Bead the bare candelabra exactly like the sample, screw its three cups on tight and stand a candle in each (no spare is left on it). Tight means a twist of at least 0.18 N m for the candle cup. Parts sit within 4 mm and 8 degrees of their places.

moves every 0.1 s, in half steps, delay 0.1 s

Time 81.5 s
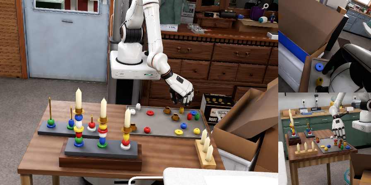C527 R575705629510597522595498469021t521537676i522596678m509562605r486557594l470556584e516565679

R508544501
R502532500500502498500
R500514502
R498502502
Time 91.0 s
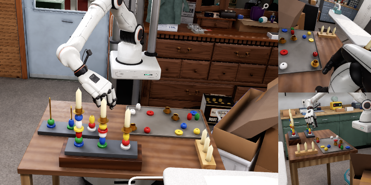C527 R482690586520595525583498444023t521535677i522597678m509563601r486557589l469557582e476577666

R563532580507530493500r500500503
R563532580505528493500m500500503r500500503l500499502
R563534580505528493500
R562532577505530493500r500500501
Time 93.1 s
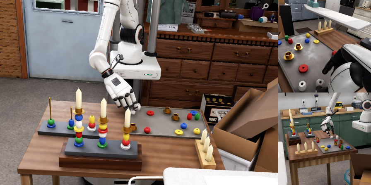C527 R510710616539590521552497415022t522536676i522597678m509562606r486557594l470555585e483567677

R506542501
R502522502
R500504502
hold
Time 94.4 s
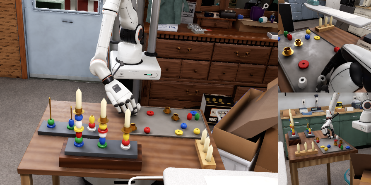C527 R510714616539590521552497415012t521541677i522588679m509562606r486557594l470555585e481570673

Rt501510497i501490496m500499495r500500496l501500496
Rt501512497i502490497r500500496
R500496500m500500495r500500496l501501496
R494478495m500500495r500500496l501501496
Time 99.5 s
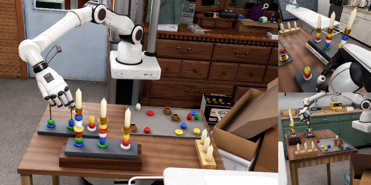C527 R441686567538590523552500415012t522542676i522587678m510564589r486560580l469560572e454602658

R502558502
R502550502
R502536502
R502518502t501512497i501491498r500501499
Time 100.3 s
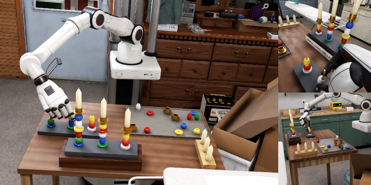C527 R440698566538590523552500414013t522542676i522587678m510564589r486561579l469560572e452607656

Rt500503499i500498499
R502496502t500499500i500501500
R502494502t500499500i500501500
R502490502t500498500i500502500
R502474502t500498500i499502500
R508456503t500494500i499507500m500499502r500499502l500499502
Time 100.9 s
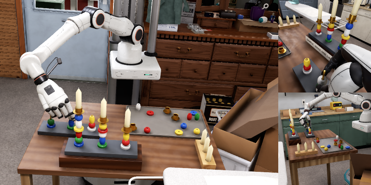C527 R441694566538590522552500414017t521539676i521590678m510564589r486561579l469559572e452606656

R533444512500498500500t500496500i500507500m499501505l500500504
R562448521t500499500i500505500m499500507r500497508l500498505
R585470530498496502500t500501500m500496508r500498506l501497508
R595494533498496502500m500498509
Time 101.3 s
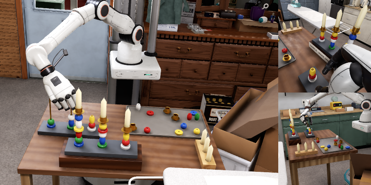C527 R452686570537590522553499415022t521536676i522597678m509563596r486558586l469557578e460592661

R599508533500496502500r500498505l501500504
R599508533500496502500m499502505l501500502
R599508535498496500500m500500503r500499504l501500502
R599510535498496500500m500500503r500500503
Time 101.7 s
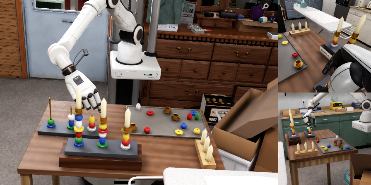C527 R474689577535591522555499417022t521536676i522597678m509562603r486556591l470556583e471580666

R597512533498496500500r500501502l500499502
R597510533498496500500r500501502
R599510535500496500500
R599510535498496502500
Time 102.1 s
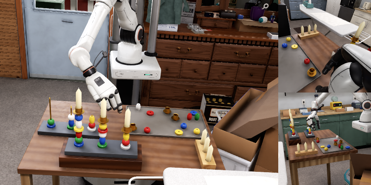C527 R499692585533592523558499419022t521536676i522597678m509562605r486557594l469555585e480572670

R597510533498496502500
R599510535498496500500
R599510535
R597510535498498500500
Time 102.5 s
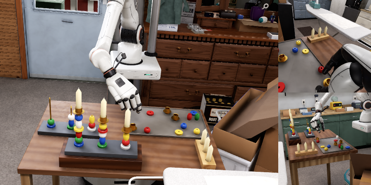C527 R520695593531592523560499420022t521536676i522597678m509562605r486557594l469555585e490568674

R597510533498496502500
R597510533498496500500
R597510533496496500500
R597510533
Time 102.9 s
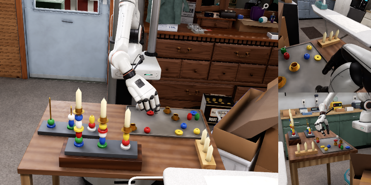C527 R539698599530593522562499422022t521536676i522597678m509562605r486557594l469555585e499565676

R597510535498498500500
R597512535498496500500
R597510533496496500500
R597510533
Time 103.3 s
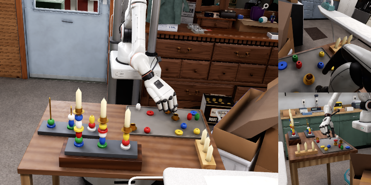C527 R561701606528594522564499423022t521536676i522597678m509562605r486557594l469555585e508564678

R597510533496498500500
R589510532496496500500
R571506526
R551502516
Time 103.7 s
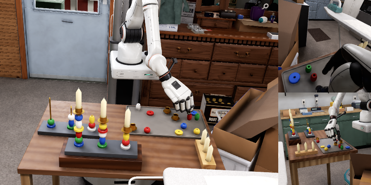C527 R581704613526594521566499425022t521536676i522597678m509562605r486557594l469555585e516565680

R525500507
R506498503
hold
hold
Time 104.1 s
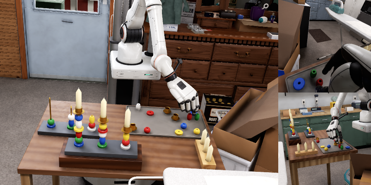C527 R584704613527594521566498425022t521536676i522597678m509562605r486557594l469555585e517565680

hold
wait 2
R496500500
hold
hold
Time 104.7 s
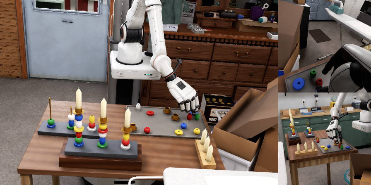C527 R583704613527594521566498425022t521536676i522597678m509562605r486557594l469555585e517565679

hold
R504518502500498500500
R510538503
R510542503
R504534502498500500500
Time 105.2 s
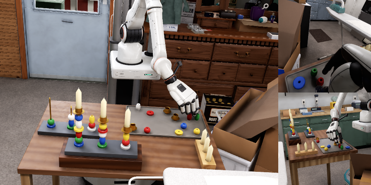C527 R585710613527594522567498425022t521536676i522597678m509562605r486557594l469555585e520569675

R498518502
hold
R498498502
hold
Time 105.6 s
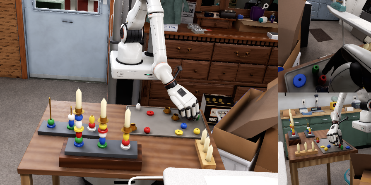C527 R585713613527594521567497425022t521536676i522597678m509562605r486557594l469555585e521570673

Rt500502500i500496500
Rt500504500i500494500
Rt500504500i500494500
Rt500504500i500494500
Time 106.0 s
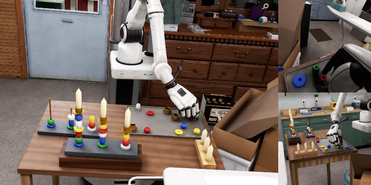C527 R585713613527594521567498425017t522539676i522593678m509562605r486557594l469555585e521570673

Rt499504500i500494500
Rt500504500i501494500
Rt500504500i501493499
Rt501500500i500497499
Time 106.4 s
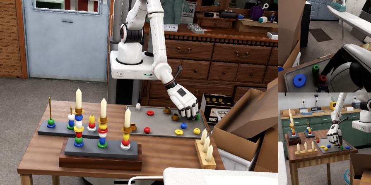C527 R585713613527594521567498425010t521543677i522586679m509562605r486557594l469555585e521570673

Rt500504499i500495498m500500499r500500499l501500499
Rt501509497i501491497m500499495r500500496l501501496
R498494500t501512497i502490497
R494472499m500500495r500500496l501501496
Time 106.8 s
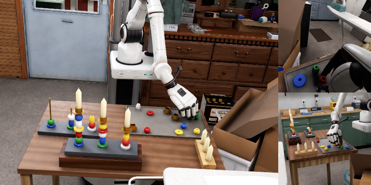C527 R585713613527594521567498425007t521544676i522584678m509561602r486557590l470556582e521570673

R484450498m500500495r500500496l501501496
R453444489500502500500i501490497r499500496
R422450479502504500500m500500496r499501496l500501497
R402462473502506500500m500500496r500501496l500501497
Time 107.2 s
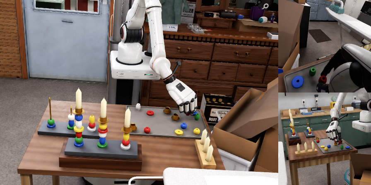C527 R578704611527594520566497425007t521544676i523584678m509562597r486557586l470557578e514564680

R396472472502506500500
R395476472502506500500m500500496r500501496l500501497
R396476472502506500500
R395476472502506500500m500501497r499501497l500501497
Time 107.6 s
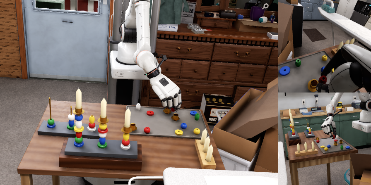C527 R556697605529594519562497421008t521544676i522584678m509562593r486558582l469558574e504562682

R396476472502504502500
R396476472500504502500m500502498r499502499
R396476472500506502500
R396476472502506502500
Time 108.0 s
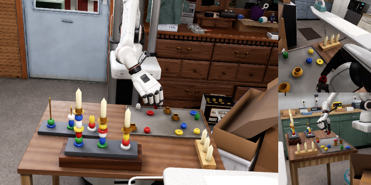C527 R531692598530594517558497418009t521544676i522584678m510564590r485560580l469559572e496562683

R395476472502506500500
R395478472502506500500
R396476472502506502500
R398476472502504502500
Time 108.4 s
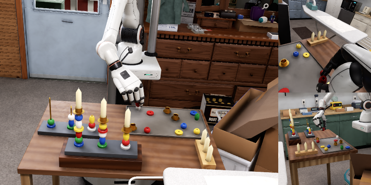C527 R511687592531594516554497416009t521544676i522584678m510564590r485560580l469559572e489563682

R396476472500504502500
R396478472500506502500
R398476472500506500500
R396476472502506500500
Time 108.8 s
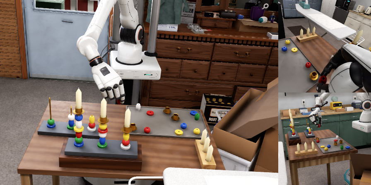C527 R489682586531594515550497414009t521544676i522584678m510564590r485560580l469559572e481566679

R398476472502506502500
R398476472500506502500
R400476473500506502500
R398478472500506500500
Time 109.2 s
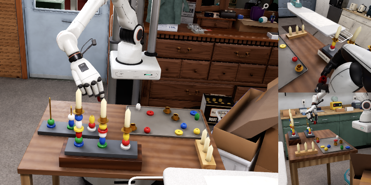C527 R463676579532594514546498411009t521544676i522584678m510564590r485560580l469559572e471572675

R400476475500506500500
R400476475500506502500
R400476473500506502500
R402478473500508502500
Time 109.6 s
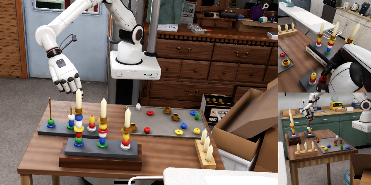C527 R443671573532594513543498410009t521544676i522584678m510564590r485560580l469559572e460582670

R402478475498508502500
R408478475498506500500
R416482476500506500500
R432492480
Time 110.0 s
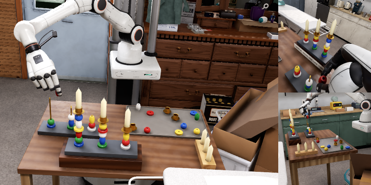C527 R422667567533594511538498408009t521544676i522584678m510564590r485560580l469559572e449597664

R453504489498502502500
R474508495498502502500
R492502499
R502498500
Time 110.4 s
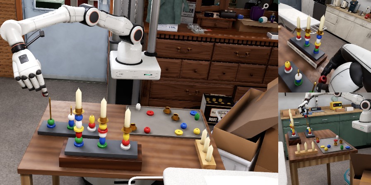C527 R412667565533594510537497407009t521544676i522584678m510564590r485560580l469559572e445607662

hold
hold
Rt502511497r500501499
hold
R504498502
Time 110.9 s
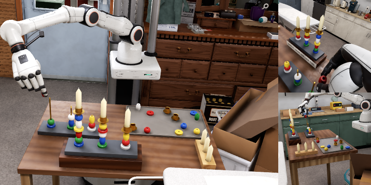C527 R412667565533594510537497407008t521544676i522584678m510564590r486561580l469559572e445606662

hold
R504496502
hold
hold
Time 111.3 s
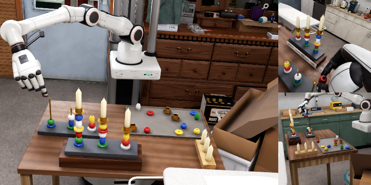C527 R412667565533594510537497407008t521545676i522584678m510564590r486561579l469559572e445606662

R511500507
R519502512
R522498515
R521500514
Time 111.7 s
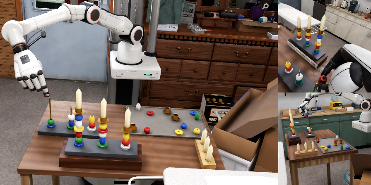C527 R415668566533594510537497407008t521545676i522584678m510564590r486561579l469559572e447600664

R513504510
R506506505
R500508502
R500508502
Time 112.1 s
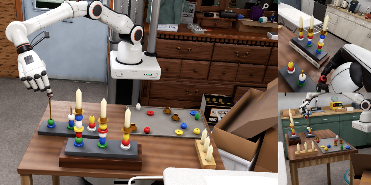C527 R417670567533594510537497407008t521545676i522584678m510564590r486561579l469559572e448598665

R502508502
R504506502
hold
R502500502
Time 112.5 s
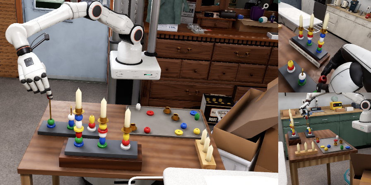C527 R417672567533594510537497407008t521545676i522584678m510564590r486561579l469559572e448598665

hold
hold
R502520504
R502544504
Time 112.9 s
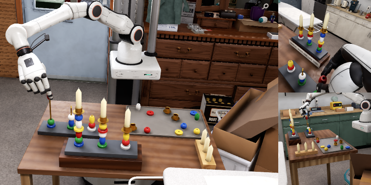C527 R417672567533594510537497407008t521545676i522584678m510564590r486561579l469559572e448599664

R502564502
R502568502
R504570502
R504566504
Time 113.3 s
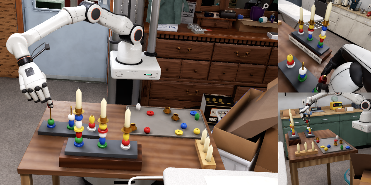C527 R417687567533594511537498407008t521545676i522584678m510564590r486561579l469559572e446604663

R502556504
R502544502
R502522502
R502504502
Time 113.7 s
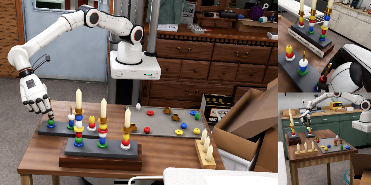C527 R417699567533594511536498407008t521545676i522584678m510564590r486561579l469559572e445608661

hold
hold
R502496502t502505499i501495499
Rt499500500i500499500
R502494502t500499500i500501500
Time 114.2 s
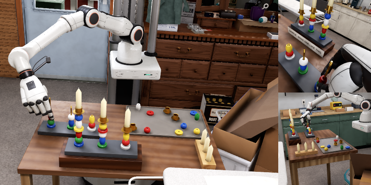C527 R417699567533594510536497407009t521544676i522585678m510564590r486561579l469559572e445607661

R502490502t500498500i500501500
R502472502t501498500i500502500
R502448502t500497500i499503500
R502420502t500492500i499511500m500498504r500500504l501498505
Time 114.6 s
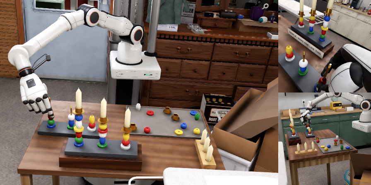C527 R417693567533594510536497407013t521541676i522587678m510564590r486561579l469559572e446605662

R509404505t500492500i499511499m500499505r500498505l500498505
R540418517502498500500t500495500m499498510r500497510l501498508
R573446528506496503500i500503500m499500507l501499506
R593478535506496503500r500500505l500500504
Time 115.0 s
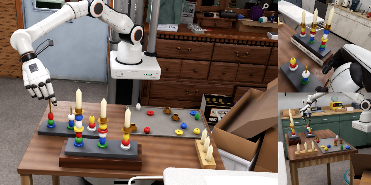C527 R425677571531594511537499407024t521534676i521599678m509562599r486558589l469556580e453591667

R601500536506494503500m500500503r500500503l500500502
R602512538506494503500m500500503r500500503l500500502
R602514538506494503500m500500503l501499503
R600516538506496501500m500500503r500499502l501500502
